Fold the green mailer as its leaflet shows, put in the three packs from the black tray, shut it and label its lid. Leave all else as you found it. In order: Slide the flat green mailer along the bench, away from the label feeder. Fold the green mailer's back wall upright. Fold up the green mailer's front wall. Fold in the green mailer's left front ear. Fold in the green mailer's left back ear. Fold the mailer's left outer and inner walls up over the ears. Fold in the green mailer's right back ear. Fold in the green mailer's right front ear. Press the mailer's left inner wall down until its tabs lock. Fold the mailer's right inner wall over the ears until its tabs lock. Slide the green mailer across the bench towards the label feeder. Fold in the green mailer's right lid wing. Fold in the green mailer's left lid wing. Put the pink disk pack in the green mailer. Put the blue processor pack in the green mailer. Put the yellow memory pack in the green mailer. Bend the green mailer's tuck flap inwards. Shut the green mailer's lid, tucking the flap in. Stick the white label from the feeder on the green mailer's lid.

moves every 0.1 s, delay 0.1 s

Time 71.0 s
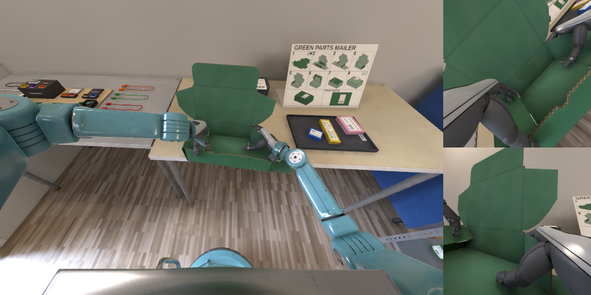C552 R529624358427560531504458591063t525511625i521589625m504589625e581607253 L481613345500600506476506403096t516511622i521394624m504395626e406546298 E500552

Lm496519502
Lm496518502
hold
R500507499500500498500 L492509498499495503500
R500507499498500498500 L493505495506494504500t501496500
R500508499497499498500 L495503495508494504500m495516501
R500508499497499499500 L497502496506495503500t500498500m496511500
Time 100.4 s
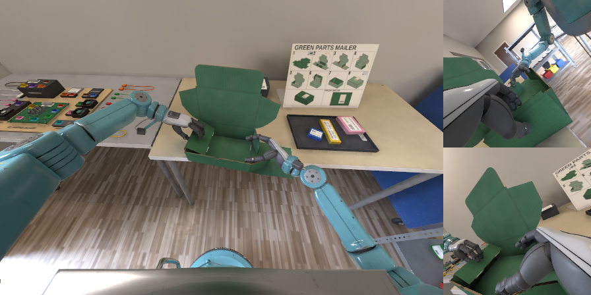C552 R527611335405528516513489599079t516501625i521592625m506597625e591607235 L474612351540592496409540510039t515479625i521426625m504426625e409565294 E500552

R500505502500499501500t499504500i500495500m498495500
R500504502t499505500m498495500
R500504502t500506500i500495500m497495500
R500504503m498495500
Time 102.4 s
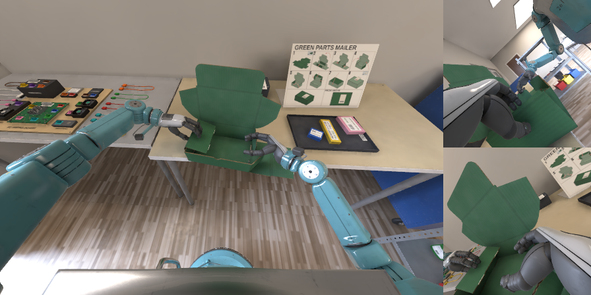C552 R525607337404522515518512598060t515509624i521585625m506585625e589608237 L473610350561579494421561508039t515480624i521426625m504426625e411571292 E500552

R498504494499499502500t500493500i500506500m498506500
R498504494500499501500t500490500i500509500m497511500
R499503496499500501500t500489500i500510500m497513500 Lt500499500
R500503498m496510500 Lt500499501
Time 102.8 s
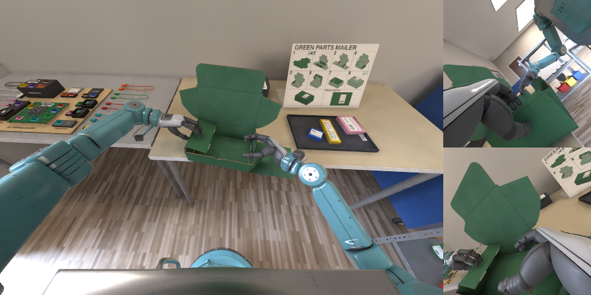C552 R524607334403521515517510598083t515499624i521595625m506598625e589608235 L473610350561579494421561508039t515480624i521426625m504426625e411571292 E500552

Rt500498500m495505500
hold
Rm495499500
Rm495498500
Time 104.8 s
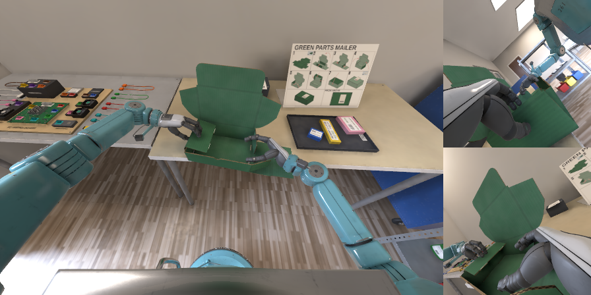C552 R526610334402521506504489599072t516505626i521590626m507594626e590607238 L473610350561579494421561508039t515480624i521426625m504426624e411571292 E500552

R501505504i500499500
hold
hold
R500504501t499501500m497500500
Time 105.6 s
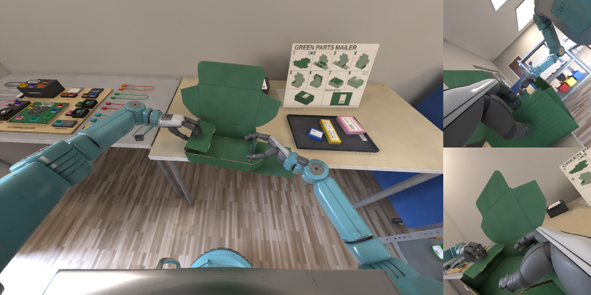C552 R527608335402520506504491599065t516510626i521587626m505592626e592606239 L473610350561579494421561508039t515480625i521426625m504426624e411571292 E500552

R501487496497509504500
R500489497497510504500t500492499i500505499
R499494498e502499493 Lt500500499
hold
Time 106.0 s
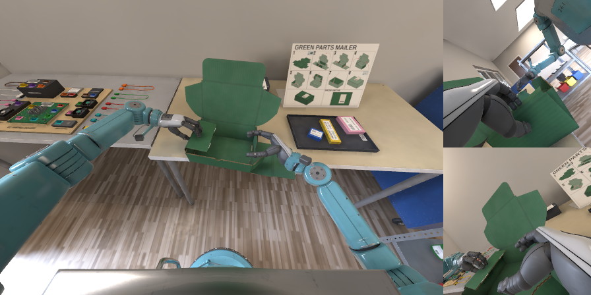C552 R527603335403516517516495599076t515501625i521592626m504593626e593606235 L473610350561579494421561508038t515479625i521426625m504426624e411571292 E500552

hold
R500500500 L500500500
Rt500497500i500504499m500501499 Lt500501500
Rt500487498i500515495m500509497
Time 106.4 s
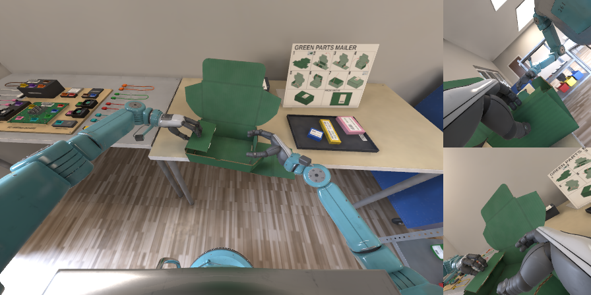C552 R527603335403516517516495599079t515500624i521594625m504593625e593606235 L473610350561579494421561508039t515479624i521426625m504426624e411571292 E500552

Rt499476493i500527489m500518494
Rt500470485i500528485m500528488
Rt500477486i500521487m500526487
Rt499487490m500518489
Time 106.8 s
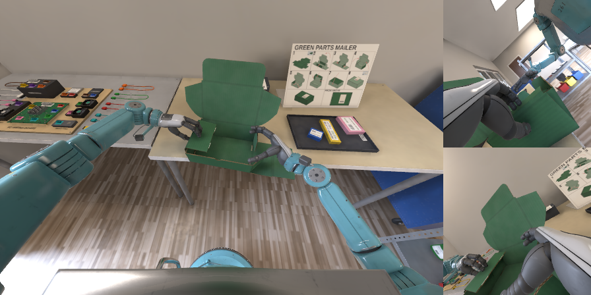C552 R527603335403516517516495599096t515470613i521625610m504622614e593606235 L473610350561579494421561508039t515480624i521426625m504426624e411571292 E500552

Rt500494493m500509494
hold
hold
R499503496503503500500
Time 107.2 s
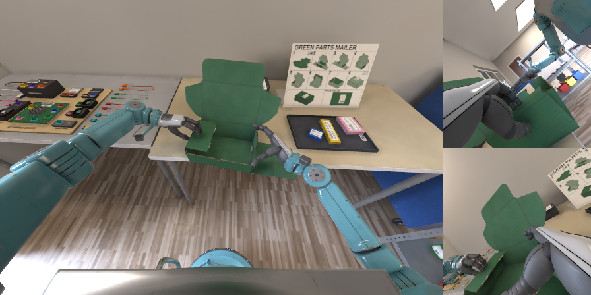C552 R527603335403516517516495599096t515464606i521629607m504630608e593606235 L473610350561579494421561508039t515480624i521426625m504426624e411571292 E500552

R496507491507505500500
R497512491510505499500
R500516497510503499500
R502514503507502499500
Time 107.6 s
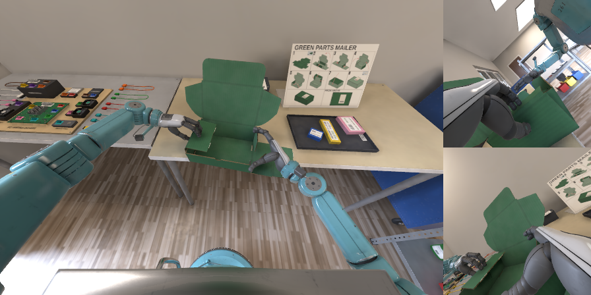C552 R526607332404514525522482596096t516463606i521629607m504630608e588609229 L473610351561579494421561508039t515480624i521426625m504425624e411571292 E500552

R502510506
R501507507500500500500
R501507504 Lt501499500
R500508501
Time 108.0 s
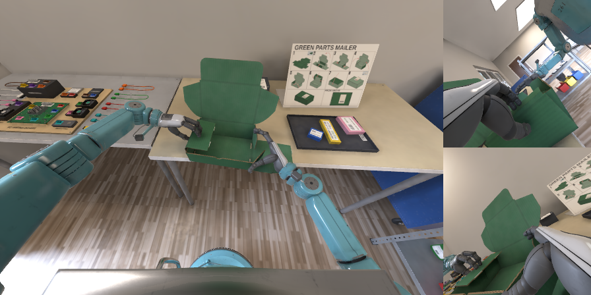C552 R527610334404514525522480595096t515463606i521629607m507631608e584610230 L473610351561579494421561508040t515481624i521426625m504425624e411571292 E500552

R500509500i500499501m497498502
R500508500t500502502m496499501
R500508500t500504504i500497502m495497502
R501507500497500501500t500505504i499497502 Lt501498500
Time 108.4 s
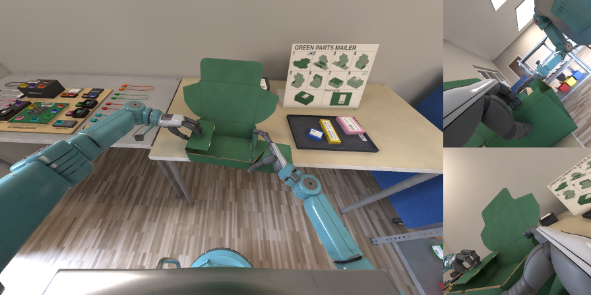C552 R527612335404514526522478595096t516465607i522628608m510631608e582611229 L473610351561579494421561508040t515481624i521426625m504425624e411571293 E500552

hold
R502506500i499498501m494497502
R502506499
R502505499t499502502
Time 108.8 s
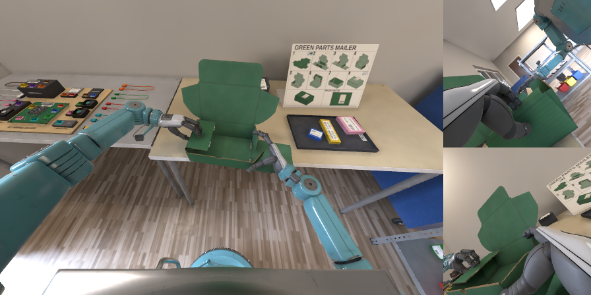C552 R527612334404514526523478595096t516468609i522625610m510629609e582611229 L473610351561579494421561508040t515480624i521426625m504425624e411571292 E500552

R502504499
R502504499t500502502i499499501m494498502
R502504499t500503502i499498502m494497502
R502503499t500504502i499497502m494496502
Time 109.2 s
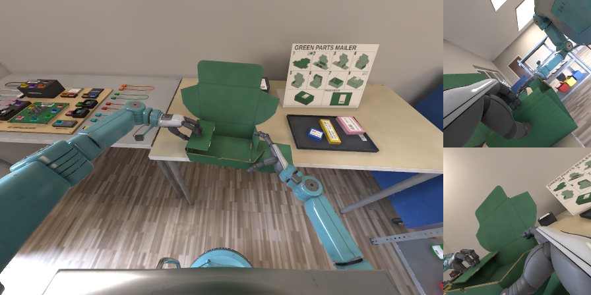C552 R528613334404514526523479595096t515470612i522624611m510628610e582611228 L473610351561579494421561508040t515480624i521426625m504425624e411571292 E500552

Rt500505502i499497502m495496502
Rt500504503i500497502
Rt500502502
R500500500500500500500t500498499i500501499m495499501
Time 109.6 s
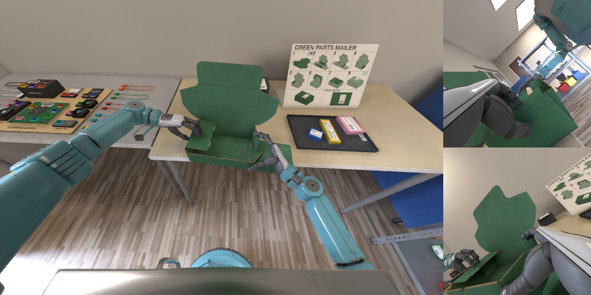C552 R528612333404514526523479595096t516475615i521621614m509625611e582611228 L473610351561579494421561508040t515480624i521426625m504425624e411571292 E500552

Rt500498499i500501500m495499502 Lt500498500
Rt499500500i499500500m496498502
R500502500t500502501i500498501
Rt500503502m497497502
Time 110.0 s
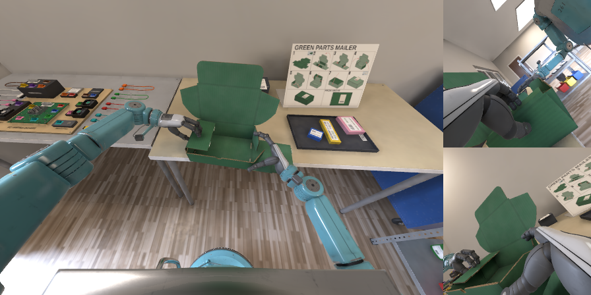C552 R528612333405514526523478595096t515474614i521621613m507625612e582611228 L473610350561579494421561508039t516480625i521426625m504425624e411571292 E500552

Rt500503502i500498501m497497501
Rt500503502i500498501m497497501
Rt500502501i500498501m497497501
R501505499498498500500t500499499i500501500m497499501
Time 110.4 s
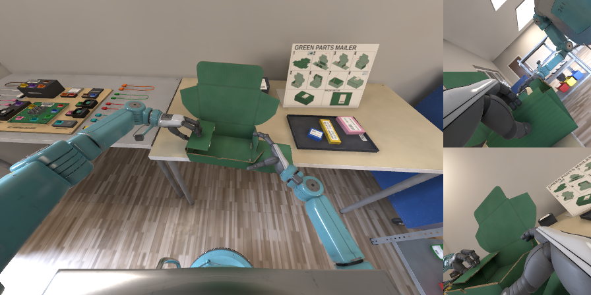C552 R528612333405514526523478595096t515478617i521618614m507623613e582611228 L473610350561579494421561508039t516480625i521426625m504425624e411571292 E500552

R503507498498496499500t500493496i500504498m497501500
R503507499498496498500t500491495i500507496m497503499
R503506499498497499500t500492494m497503498
R502505499497497499500t500495496
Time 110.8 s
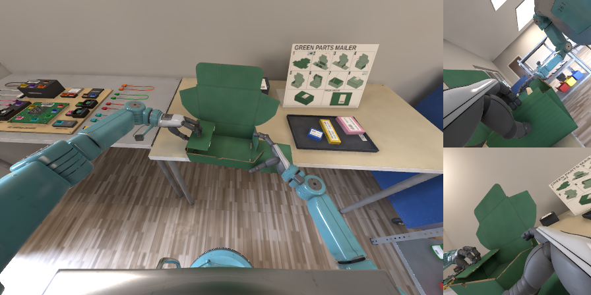C552 R529613333404516522518477596096t515469612i521624611m509627611e583610229 L473610351561579494421561508039t515480625i521426625m504425624e411571292 E500552

R502505500t500500501i500499501m494497502
R501506501t500509506i500493506m494491507 Lt499498499
R501507501t500510507i499494505m494493506
Rt500503502i499499500m494499500
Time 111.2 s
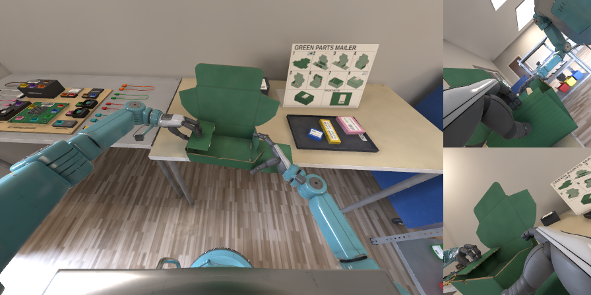C552 R530614333404517520516477596096t515474615i522620616m510622615e584610230 L473610351561579494421561508039t515480624i521426625m504425624e411571293 E500552

Rt500504501i499498500m494499499
R500505501t500506502i499496501m494497500 Lt500499500
R500505501497499501500
Rt500505502i499496502m494496502
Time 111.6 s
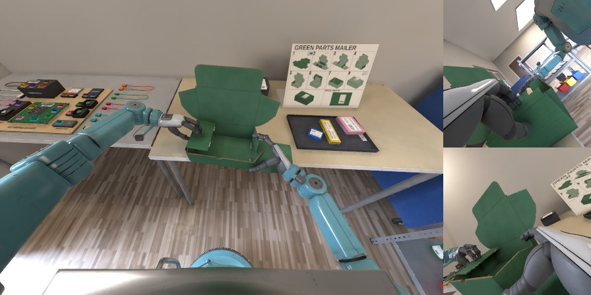C552 R530614333404517520516476596096t515480618i522616616m510622614e584610230 L473610351561579494421561508039t515480624i521426625m504425624e411571293 E500552

Rm494497502
Rm494497502
Rt500502501i500498502m494496503
Lt500499501
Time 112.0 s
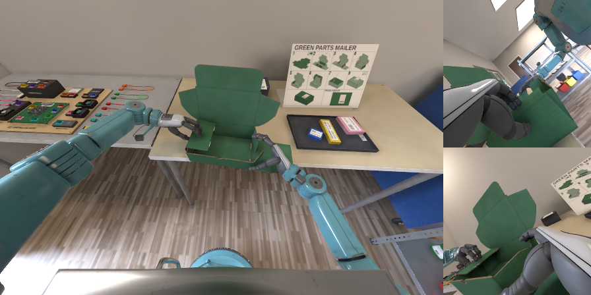C552 R530614333403517520515476596096t515484619i521613618m510621615e583610230 L473610351561579494421561508039t515480624i521426625m504425624e411571292 E500552

Rt500502501i500498502m494495503
Rt500503501i500497501m494495503
Rt500503501i500497501m494495503
Rm494495503 Lt501498500
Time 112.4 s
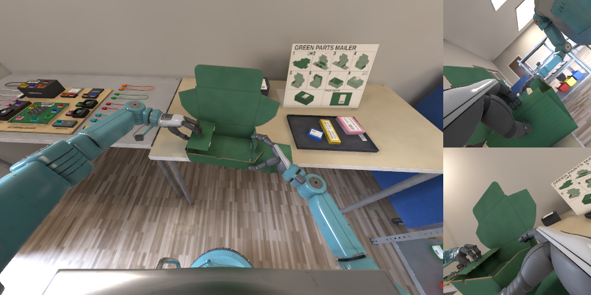C552 R530614333403517520515476596096t515487621i521610620m511619617e583610230 L473610351561579494421561508039t515480625i521426625m504425624e411571292 E500552

Rt500502501i500499501
Ri500498501m494494503 Lt501499499
Rt500502501
R499506500496502500500t500501500i500499501
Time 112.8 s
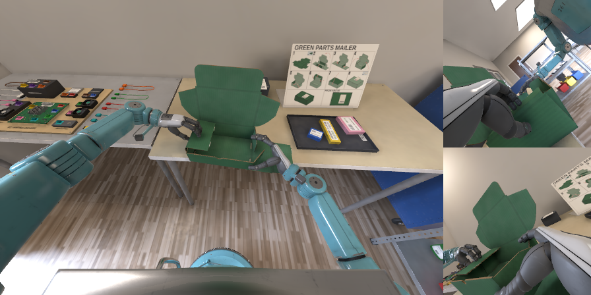C552 R530614333403517520515476596096t515488621i521608621m511618618e583610230 L473610351561579494421561508039t515480624i521426625m504425624e411571292 E500552

R497507500496504499500t500498499i500501500
R496507500496505499500t500497499i500502499
R495508501496506500500t500497499i500503499m493495502
R494508501496508500500t500496499i500504499
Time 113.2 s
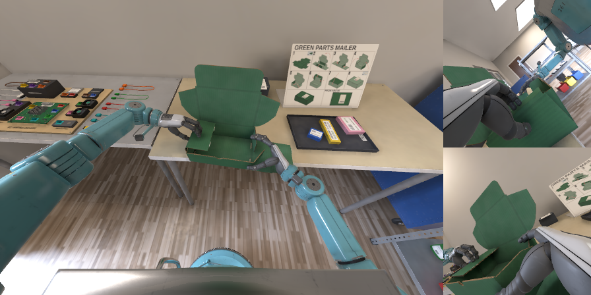C552 R528614334405518526522476595096t515485620i522609621m512618618e583611228 L473610351561579494421561508039t515480624i521426625m504425624e411571293 E500552

R494507501496509500500t500494498i500505498m494497502 Lt500498500
R494507501496509500500m493496502
R495507501496508500500m492495503
R497507501i499503499m490494503
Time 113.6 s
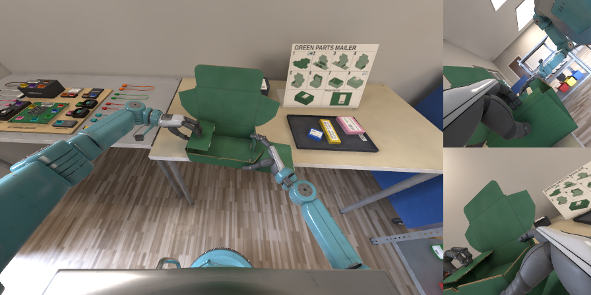C552 R526614335410520538533476591096t515479618i522612620m512619618e582611226 L473610351561579494421561508039t515480624i521426625m504425624e411571293 E500552

Rm490493503
Rm489492503
R500501501500500500500t501500499m489491503
Rt502500500m488491503
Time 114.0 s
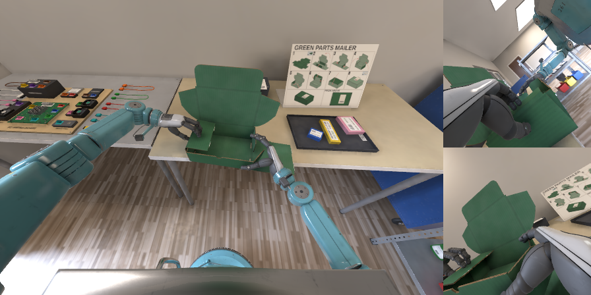C552 R526614335411521540534474590096t515478618i522614619m508617620e582611226 L473610351561579494421561508039t515480624i521426625m504425624e411571293 E500552

Rm490492502
Rt501501500m490493501 Lt500499500
Rt502501500
hold
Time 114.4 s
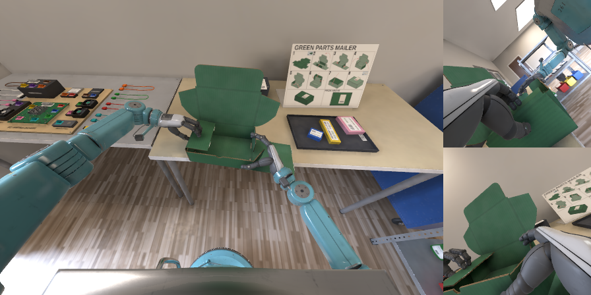C552 R526613335411520540534473590096t516479617i521615619m504614620e582611226 L473610351561579494421561508039t515480624i521426625m504425624e411571292 E500552

Rt501500500m492495501
R500508500t501500500
R500510500t499499500i500497502m497496502
R501510501t498503502m500499501
R501510502t498506503i500495502
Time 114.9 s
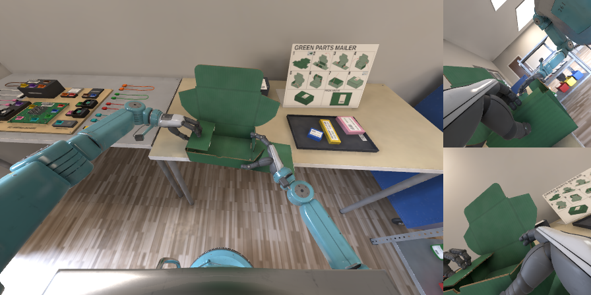C552 R526613335411520540534473590096t517478618i521613620m506615621e581611226 L473610351561579494421561508039t515480624i521426625m504425624e411571293 E500552

R501508503496501502500
R501506504497502501500t499505502i500497501m496496501
R501506504497501501500t499504501
hold
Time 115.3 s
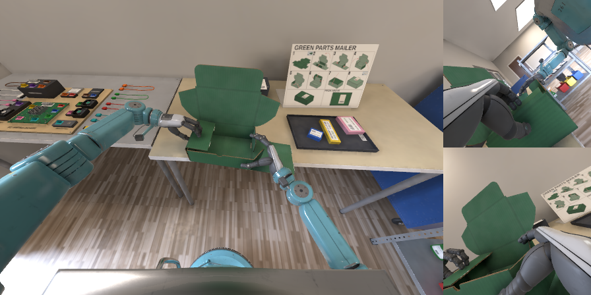C552 R526614336411521542536474590096t515483620i521609622m509614621e581611227 L473610351561579494421561508039t515480624i521426625m504425624e411571293 E500552

hold
Rt500502501i499499500m494497502 L501501501500500501500
Rt500503501 L503502501500500506500
Rt500504502i500498501m494496502 L505503501501500513500t501498500
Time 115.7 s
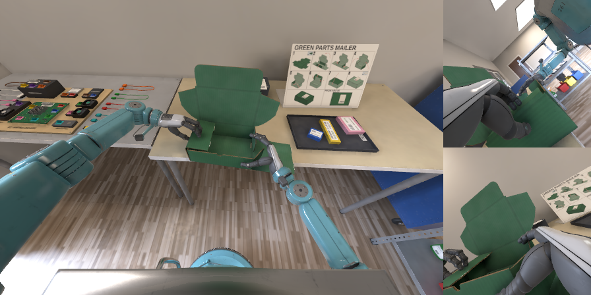C552 R526614336411521541536474590096t515485621i521607622m510614621e582611227 L473610351560580494420560508039t515480624i521426625m504425624e411570293 E500552

Rt500505502i500498501m494495502 L506505501502500517500
Rt500506502i500497501m494494502 L507506501502499518500
Rt501508502i500496501m495494502 L507508501501499519500
Rt501508502i500496501m495494502 L506509501501499519500
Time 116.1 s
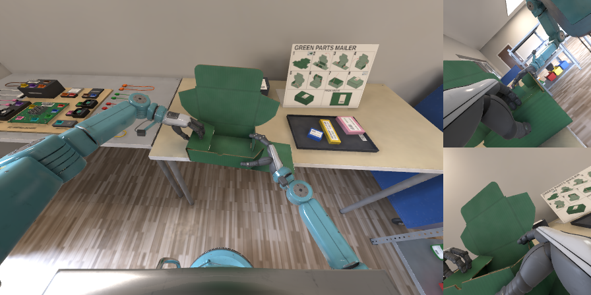C552 R526614337411521541536474590096t515488622i521604623m510613622e582611227 L474612351538592497408538508039t516480625i521426625m504425624e409565294 E500552

Rt501508503i500495503m494491504 L505509502501499517500t500498500m500501501
Rt500505502i500498502 L504508502501498515500e504486507
Rt500503502i500500501m494493503 L504509502501499514500
Rt500502501i500502500 L504509502501499514500
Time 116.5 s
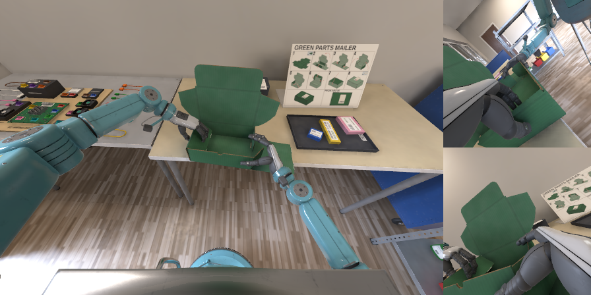C552 R526614337411521541535474590096t515488623i521601626m510611624e582611227 L475616351514599499401514507039t516480625i521426625m504425625e411559297 E500552

Rm494495501 L503509502501499513500
Rt501503500i500502499 L502508502501499511500
Rt501502500i500503499 L502505501500500506500m500502499
Lt499498499
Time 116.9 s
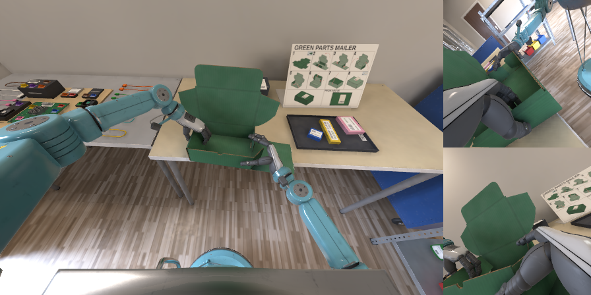C552 R526614337411520541536474590096t515487622i521601626m510611623e581611227 L476619352497600501400497506039t516480625i521426625m504426625e414557299 E500552

Rt500501501
Rt500501501 L500501501
Lt500498500
hold
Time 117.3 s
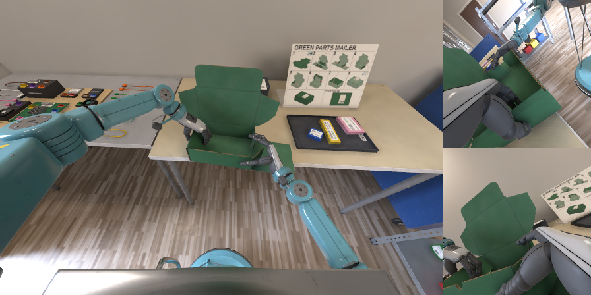C552 R526614337411520541536474590096t515485622i521603625m510611623e581611227 L476619352497600500400497506039t515480624i521426625m504426625e415557299 E500552

Rt500502501 Lt500500501i500502500m500499500
L500502500t500493499i500504499m500501500
L500503500500501500500t502478495i499513498m500506499
L499503500t504464487i499521494m500512497
Rm494495502 L499502501500501500500t504462485i499522493m500512497
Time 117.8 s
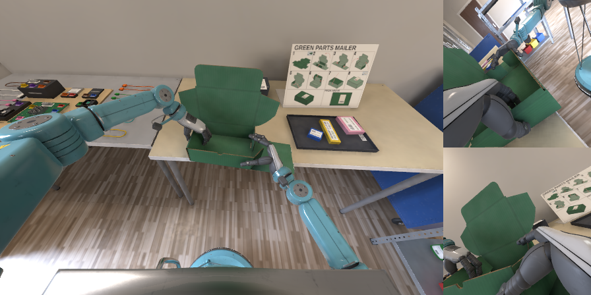C552 R526614337411520541536474590096t515484621i521603625m510612623e582611227 L475620352497600501400497507027t515474624i521433624m504430624e414557299 E500552

L500501501500501501500t504468486i499519493m500511497
L501500500500502502500t503477489i500515494m500508498
L501501500500502502500t503477490i500517494m500507499
L501502501500501502500i500518493m500507498
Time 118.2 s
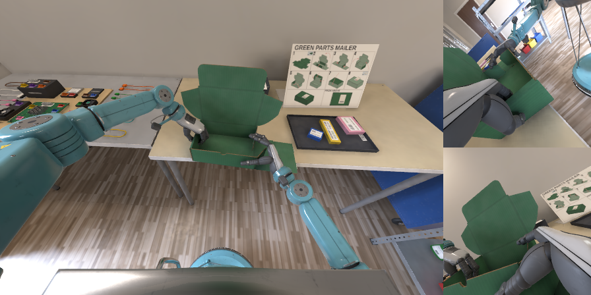C552 R526614337411520541536474590096t515486622i521603625m510613623e582611227 L474621352495600501401495509004t516460620i521442622m504440622e415557299 E500552

L500502501500501502500t502478490i499517494m500507498
L499502501500501501500t501482493i498512496m500505499
Lt500488496i497507498m500503500
L498503501t499494499i498503499m500501500
